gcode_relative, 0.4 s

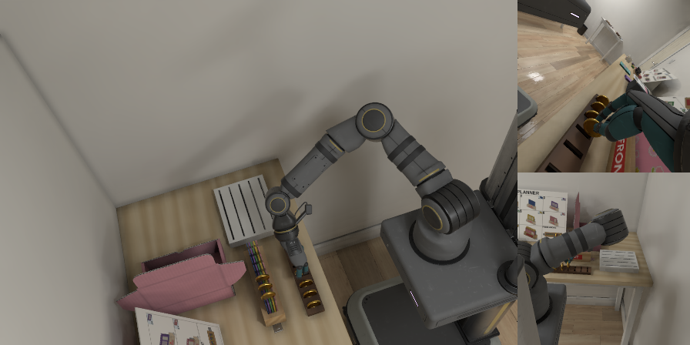R 412 -73 858, 0 7 -100, 1 100 7, 0, tips 13 35 103, 17 46 105, 1 45 105. Base. Camera 544 518 2195, -7 -57 -82, -95 29 -12

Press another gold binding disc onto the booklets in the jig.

G91 G1 X37.9 Y0.0 Z77.6 A1.6 B-0.2 C-0.1 S0.0
M100 (middle) 0.5 -1.0 -0.8
